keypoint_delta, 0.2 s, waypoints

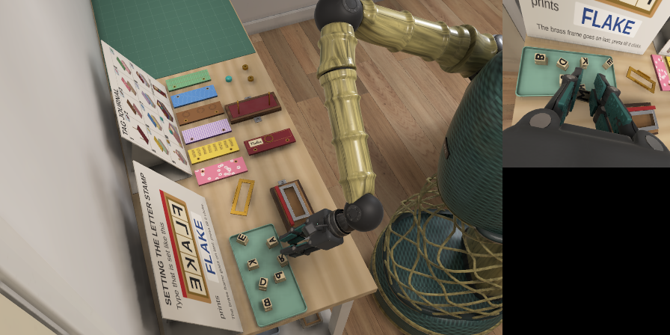R 39 1089 531, -69 72 2, -4 -7 100, 23. Camera 1203, -5 81 58, 100 6 0

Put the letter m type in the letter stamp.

R499501503499499564519498543
